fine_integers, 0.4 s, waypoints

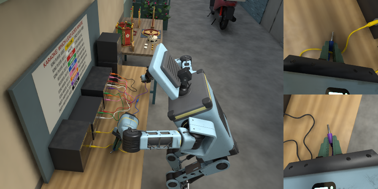R 405 -568 833, 28 -54 -79, -89 -46 -1, 12. L 524 173 798, 33 51 -79, 84 -54 0, 13. Base. Camera 311 1086 1934, 5 -80 -60, -99 -10 4
40528,-56805,83281,23027,-14022,7890,1203,52377,17320,79810,-23812,-12940,-8137,1253,0,0,0

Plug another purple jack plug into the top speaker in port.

43110,-68554,86451,25688,-10272,8901,0,52384,17304,79807,-23809,-12933,-8132,36,8,-5,2
